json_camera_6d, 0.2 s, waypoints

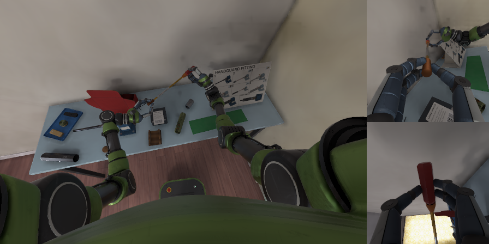R 45 -323 878, -71 -60 35, 3 48 88, 19, tips 0 -18 144, 12 18 146, -12 18 146. L -191 -109 786, 69 -66 30, 67 74 8, 3, tips 0 12 144, 12 -12 146, -12 -5 145. Base. Camera 961, 0 -47 -88
{"right": {"position": [0.045, -0.323, 0.878], "rotation": [0.700, -0.634, 0.328, 0.026, 0.482, 0.876], "gripper": 0.019, "thumb": [0.000, -0.018, 0.144], "index": [0.012, 0.018, 0.146], "middle": [-0.012, 0.018, 0.146]}, "left": {"position": [-0.191, -0.109, 0.786], "rotation": [0.275, -0.144, -0.951, 0.667, 0.740, 0.081], "gripper": 0.003, "thumb": [0.000, 0.012, 0.144], "index": [0.012, -0.012, 0.146], "middle": [-0.012, -0.005, 0.145]}, "base": [0.000, 0.000, 0.000]}

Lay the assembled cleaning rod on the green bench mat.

{"right": {"position": [0.046, -0.323, 0.877], "rotation": [0.700, -0.632, 0.333, 0.022, 0.485, 0.874], "gripper": 0.005, "thumb": [0.000, 0.009, 0.132], "index": [0.012, -0.005, 0.136], "middle": [-0.012, -0.008, 0.134]}, "left": {"position": [-0.191, -0.108, 0.787], "rotation": [0.597, 0.297, -0.745, 0.396, 0.699, 0.596], "gripper": 0.000, "thumb": [0.000, -0.005, 0.136], "index": [0.012, 0.006, 0.139], "middle": [-0.012, 0.005, 0.140]}, "base": [0.000, 0.000, 0.000]}
